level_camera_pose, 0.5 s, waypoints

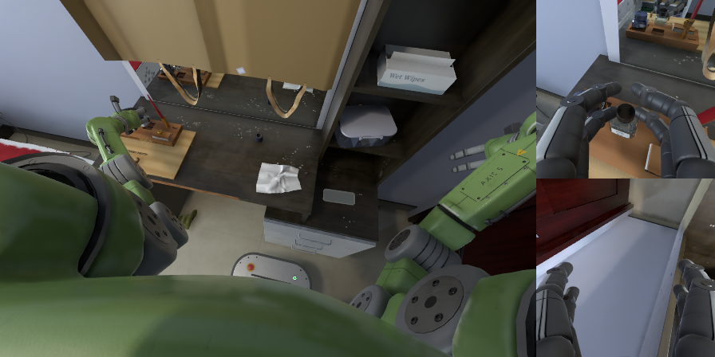R 597 467 294, 46 84 29, -88 46 9, 126, tips 18 -74 147, 18 74 147, -18 74 147, -18 -74 147. L -547 652 636, -10 53 84, 99 1 11, 10, tips 18 13 147, 18 -13 147, -18 -17 147, -18 19 148. Base. Camera 762, 0 89 45, 100 0 0
R649617323546584529412546509126t500500500i500500500m500500500r500500500 L363663409490553584599501511010t500500500i500500500m500500500r500500500 B500500500

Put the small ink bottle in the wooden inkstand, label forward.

L363668410486551585599500516010i500500501m500516493r500483493
